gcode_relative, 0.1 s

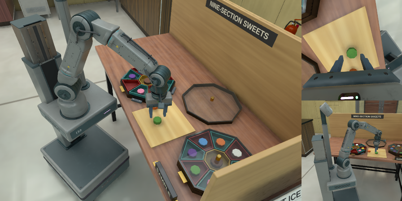R 510 177 57, 0 1 -100, -65 -76 -1, 53. Base. Camera 914 -368 790, -46 56 -69, 75 66 3

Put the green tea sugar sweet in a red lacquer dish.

G91 G1 X1.1 Y-0.9 Z-8.6 A-0.2 B-0.3 C0.0 S53.2
